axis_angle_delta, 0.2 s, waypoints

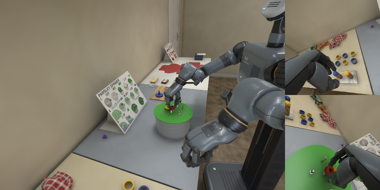R 528 57 170, -1 0 -100, 89 46 -1, 10, tips 17 28 123, 25 63 124, 6 45 63, -14 43 56. L 475 519 289, -1 -1 -100, -97 -25 1, 23, tips 16 -27 124, 25 -67 125, 6 -67 125, -13 -40 66. Base. Camera 564 835 662, 15 -87 -47, -99 -13 -7

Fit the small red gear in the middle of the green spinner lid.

right position: 0.0 -0.1 -0.6; rotation: -0.54 0.84 0.00 0.4; gripper: 0.0; thumb: 0.3 1.3 -0.3; index: -0.1 -1.2 -0.4; middle: 0.0 0.0 0.0; ring: 0.0 0.0 0.0
left position: 0.0 0.0 0.0; thumb: 0.0 0.0 0.0; index: 0.0 0.0 0.0; middle: 0.0 0.0 0.0; ring: 0.0 0.0 -0.1
base: 0.0 0.0 0.0
